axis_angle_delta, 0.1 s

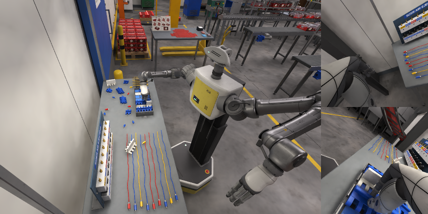R 325 -483 78, 1 3 -100, 39 92 4, 0, tips 17 39 134, 18 57 135, 7 49 68, -11 47 60. L 405 538 404, 0 0 -100, -100 0 0, 104, tips 9 10 133, 25 -112 135, 6 -113 135, -11 -113 131. Base. Camera 844 563 1066, -41 -61 -68, -86 51 5

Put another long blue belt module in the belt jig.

right position: 0.0 -0.1 0.1; thumb: 0.0 -0.1 0.0; index: 0.0 0.1 0.0; middle: 0.0 0.0 0.0; ring: 0.0 0.0 0.0
left position: 0.0 0.0 0.0
base: 0.0 0.0 0.0
